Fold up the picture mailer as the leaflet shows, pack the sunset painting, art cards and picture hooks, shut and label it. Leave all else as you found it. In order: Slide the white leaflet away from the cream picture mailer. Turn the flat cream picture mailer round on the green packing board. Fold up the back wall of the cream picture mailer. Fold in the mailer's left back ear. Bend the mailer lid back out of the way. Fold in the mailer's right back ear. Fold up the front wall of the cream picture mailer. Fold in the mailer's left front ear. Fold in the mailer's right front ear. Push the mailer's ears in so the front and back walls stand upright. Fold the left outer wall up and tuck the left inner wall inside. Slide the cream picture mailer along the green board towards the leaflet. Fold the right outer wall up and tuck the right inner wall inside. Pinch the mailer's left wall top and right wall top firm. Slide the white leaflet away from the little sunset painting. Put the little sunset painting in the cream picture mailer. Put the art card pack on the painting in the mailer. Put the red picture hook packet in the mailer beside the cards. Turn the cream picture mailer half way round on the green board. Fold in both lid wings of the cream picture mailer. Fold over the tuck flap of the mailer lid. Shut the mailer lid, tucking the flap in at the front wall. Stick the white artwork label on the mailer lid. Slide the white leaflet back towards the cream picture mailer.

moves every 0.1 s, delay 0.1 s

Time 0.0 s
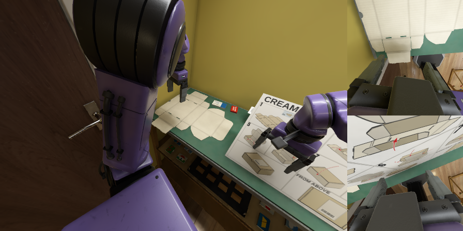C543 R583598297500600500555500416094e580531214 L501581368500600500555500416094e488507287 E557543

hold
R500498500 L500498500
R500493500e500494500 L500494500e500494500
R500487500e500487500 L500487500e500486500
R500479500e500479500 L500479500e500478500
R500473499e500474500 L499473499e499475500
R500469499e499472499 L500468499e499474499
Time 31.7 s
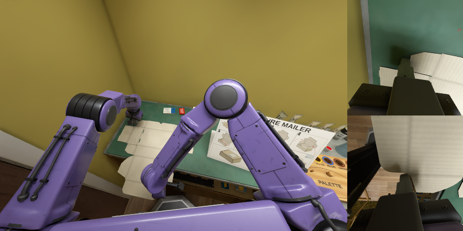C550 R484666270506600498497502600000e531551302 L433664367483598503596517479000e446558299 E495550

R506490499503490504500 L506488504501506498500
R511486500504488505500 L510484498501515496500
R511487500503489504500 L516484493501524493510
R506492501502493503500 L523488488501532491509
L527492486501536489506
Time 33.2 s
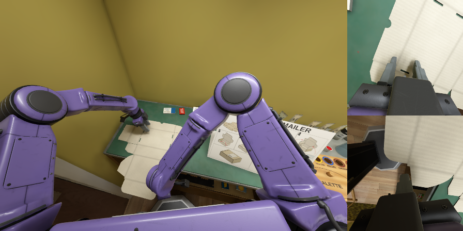C550 R487661270499600503482497598000e536547302 L457657353532595498499498400041e417550294 E495550

L508509493500517495500
L504508496500508497500
hold
L500502499
L500500500500500500500
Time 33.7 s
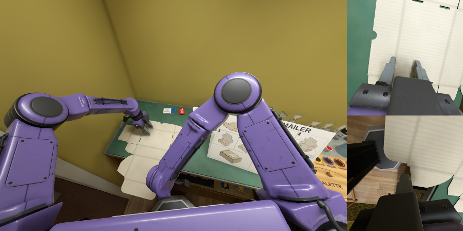C550 R487661270499600503482497598000e536547302 L460660350537593492479500402044e413557295 E495550

L500500500
hold
L500501500
R501500500 L501504499
R502502499 L502507498
R501511499500506500500 L502511498
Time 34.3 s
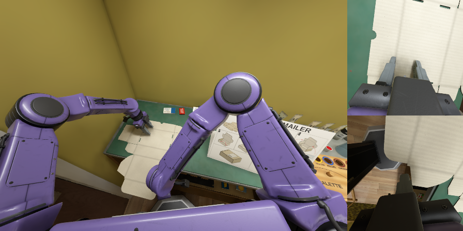C550 R487661270499600503482497598000e536547302 L460661350537593492479500402044e414557295 E495550

R500521499500512500500 L501512499
R499520504500512500500 L500509500
R499511508
R498500511e506502503
R499494508e509498503
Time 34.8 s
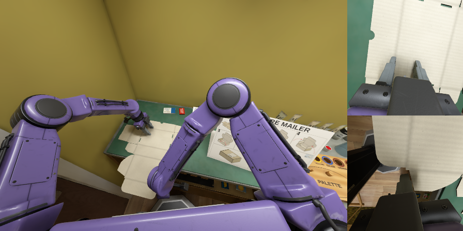C550 R487667272500600504494496600000e533550303 L460663351537593492479500402043e414559297 E495550

R499487505500502499500
R500481505500504500500
R500474508501505505500
R500469510502506511500
R501464514503507515500e542473498
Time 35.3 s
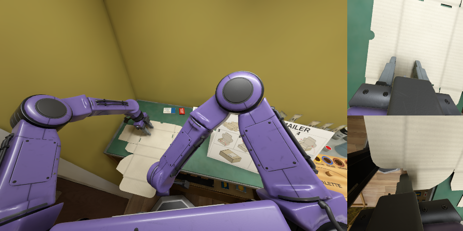C550 R487660273497600503498497600000e537546303 L460663351537593492479500402043e414559297 E495550

R502461519503509517500e551475497
R503460527502511518500e561479496
R504462533502511518500e564484493
R504467535503512515500e557489491
R504475534504511511528e543492491
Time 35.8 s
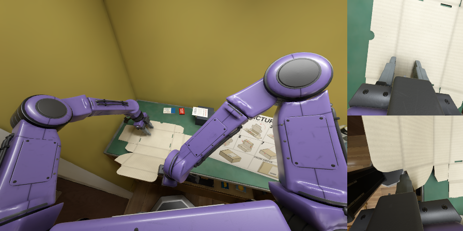C550 R488644282473596509513495599000e559536302 L460663351537593493479501402043e414559297 E495550

R503483530505509506500
R503491527507506502540
R502499523508503498536
R501504521507502494540
R495505517503502488530
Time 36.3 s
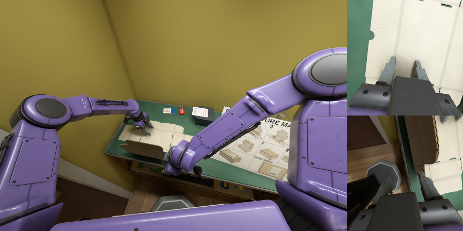C550 R490638292469593520523487596078e570533299 L460663351537593492479500402043e414559297 E495550

R488503513499502482500
R484503505494501479500e454498500
R484504498489501480500e461509505
R488511488484500485500e475521513
R492519482480500491500
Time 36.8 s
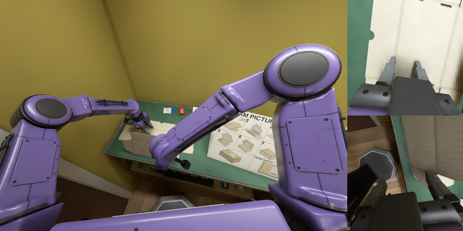C550 R486640295494599515522486597093e554532298 L460663351537593492479500402043e414559297 E495550

R494529480480499497500
R496538483481500501500
R497545487485500503500e499543519
R498546492489500503500e498542516
R499537497e497532511
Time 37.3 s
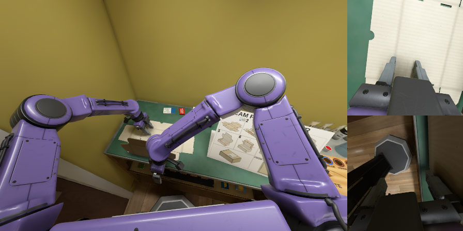C550 R483654287498599489521512597093e550546306 L460663351537593492479500402043e414559297 E495550

R500524503e497519506
R501513509501500500500
R502505514505500499500
R503496516507500498500
R503487516508500498500
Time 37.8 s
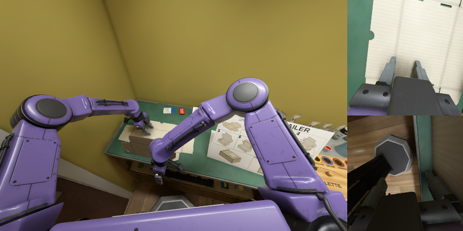C550 R484662289497599489521512597093e548554309 L460663351537593492479500402043e414559297 E495550

R503482517508500498500
R502481518508500498500
R502483521506500499500
R502485524e512493498
R503489529e516500502
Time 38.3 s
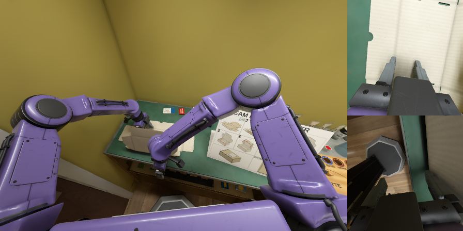C550 R485656295500600499522501598093e547546306 L460663351537593493479501402043e414559297 E495550

R503493531e516503503
R502498525
R501502517
R500505511
hold
